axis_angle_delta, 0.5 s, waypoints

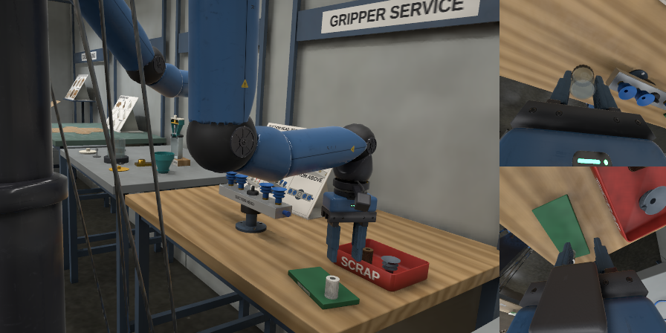R 382 -302 76, 0 0 -100, 69 -72 0, 42. L 663 256 169, 0 0 -100, -15 -99 0, 42. Base. Camera -384 -557 387, 83 53 -18, 55 -84 5

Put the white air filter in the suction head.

right position: -5.7 0.2 0.0; rotation: 0.01 0.99 -0.10 0.2
left position: 0.0 0.0 0.0; gripper: 3.0
base: 0.0 0.0 0.0
